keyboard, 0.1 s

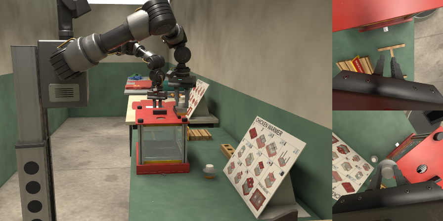R 69 233 1306, 1 100 0, -91 1 41, 33. L -51 363 1776, 0 100 0, -95 0 32, 18. Base. Camera 566, 0 20 98, 100 0 0

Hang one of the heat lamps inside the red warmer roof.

R> a15 w19 x9
